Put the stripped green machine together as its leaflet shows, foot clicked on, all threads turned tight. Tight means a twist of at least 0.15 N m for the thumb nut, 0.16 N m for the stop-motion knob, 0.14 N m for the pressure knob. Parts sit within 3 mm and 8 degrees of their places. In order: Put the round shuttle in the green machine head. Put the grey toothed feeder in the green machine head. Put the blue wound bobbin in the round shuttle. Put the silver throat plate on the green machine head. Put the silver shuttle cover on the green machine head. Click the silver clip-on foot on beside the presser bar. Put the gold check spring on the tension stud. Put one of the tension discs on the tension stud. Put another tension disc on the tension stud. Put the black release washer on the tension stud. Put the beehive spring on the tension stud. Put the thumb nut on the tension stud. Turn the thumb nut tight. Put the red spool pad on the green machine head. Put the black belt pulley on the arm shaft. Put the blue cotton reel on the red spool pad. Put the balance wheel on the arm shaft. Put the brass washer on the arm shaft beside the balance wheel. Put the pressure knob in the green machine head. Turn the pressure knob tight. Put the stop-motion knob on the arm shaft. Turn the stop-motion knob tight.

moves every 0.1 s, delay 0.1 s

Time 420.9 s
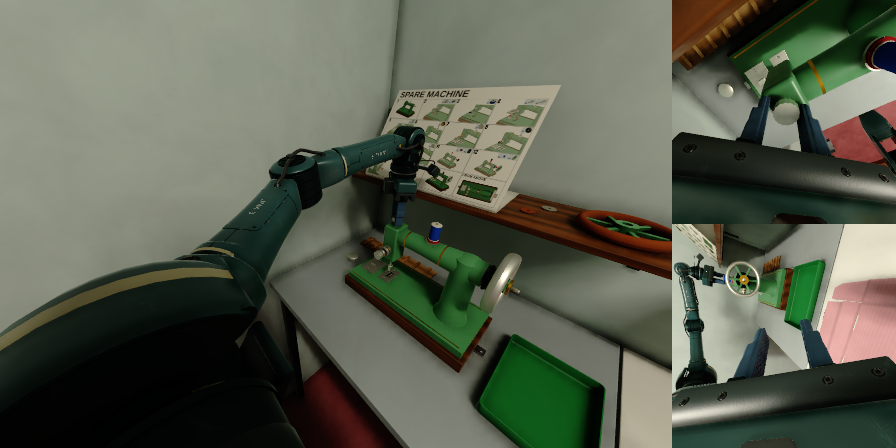C529 R648585241462535586558581493039e606566152 L541577394501600499508499400034e481535351 E550529

L500500500501443501500
L500500500501442501500
L500500500500442500500
L500499500500443500500
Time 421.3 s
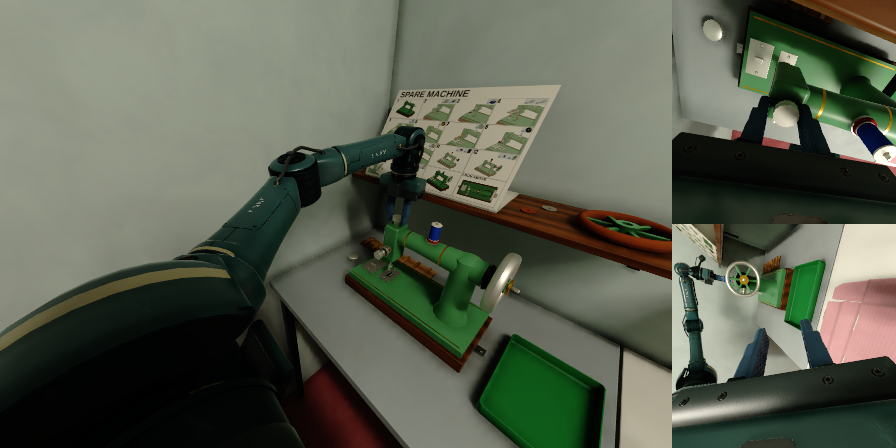C529 R648584241462535586558581493039e606566152 L542577394501600499579499439034e481534351 E550529

L500500500500442501500
L500500500500442501500
L500500500500443501500
L500500500500443501500
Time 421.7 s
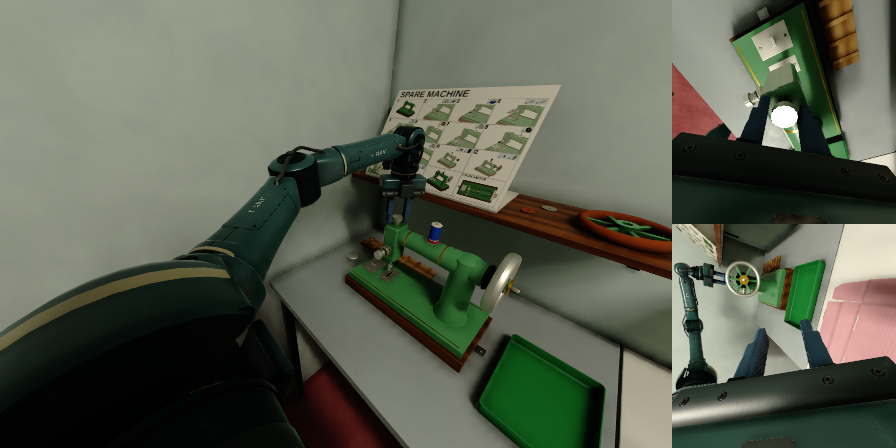C529 R648584241462535586558581493039e606566152 L542577394501600499600499508034e481534351 E550529

L500500500500442501500
L500500500500442501500e500495499
L500500500500442501500
L500500500500442500500
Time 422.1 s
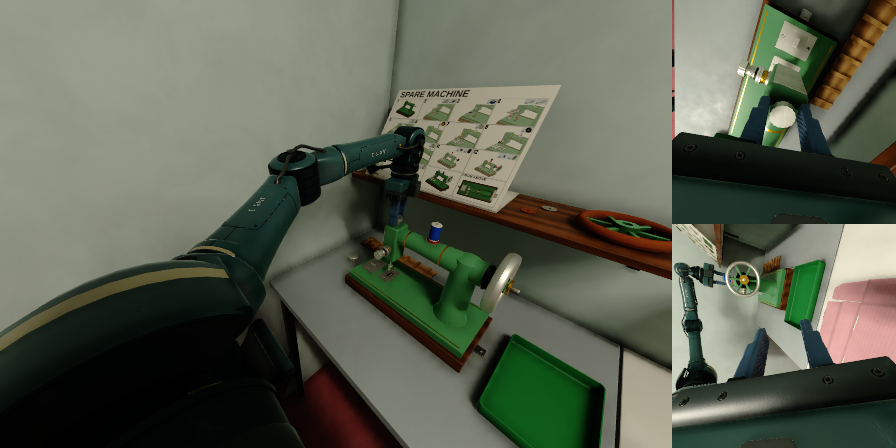C529 R648584241462535586558581493039e606566152 L542577394501600499552500585034e481533351 E550529

L500500500500447500487
L500500500500466500500
L500500500500492501500
L500500502500522500500
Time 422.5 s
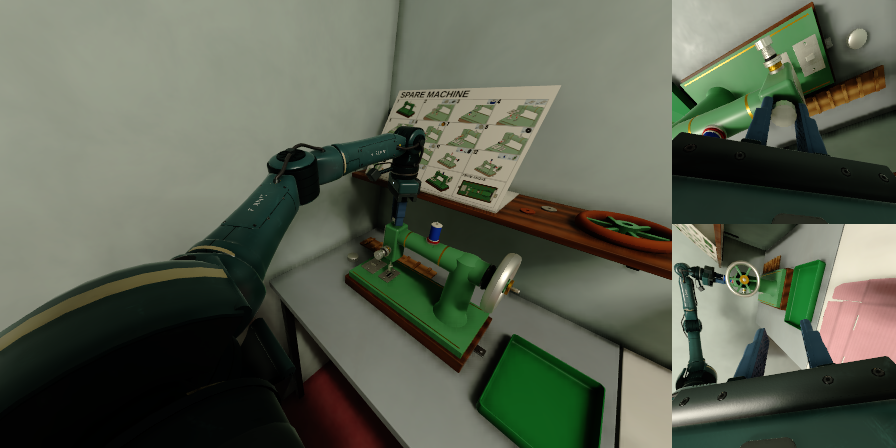C529 R648585241462535586558581493039e606566152 L542577393501600499495501600027e481533351 E550529

L500500502500545499500
L500500502500556499493
L500500502500559499504
L500500501500559499500
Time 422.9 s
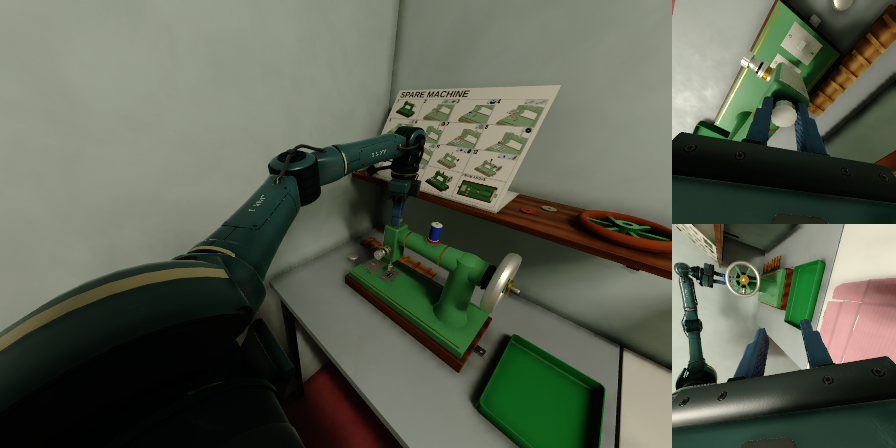C529 R648585241462535586558581493039e606566152 L542577394500600499554501584027e481533351 E550529

L500500501500558499500
L500500501500559498500
L500500501500556498500
L499500501500542499500
